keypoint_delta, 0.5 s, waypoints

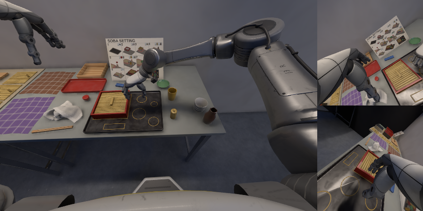R -124 435 426, -1 100 0, -100 -1 -5, 65, tips 12 10 134, 25 91 135, 7 92 135, -11 92 131. L -376 174 388, 0 100 0, 5 0 -100, 104, tips 9 10 133, 25 -112 135, 6 -113 135, -11 -113 131. Base. Head -3 50. Camera 1387, 0 77 64, 100 0 0

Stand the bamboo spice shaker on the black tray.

R601500473508500501499502500t500500500i500500500m500500500r500500500 L500500500500500500500500500 B500500500 E500500
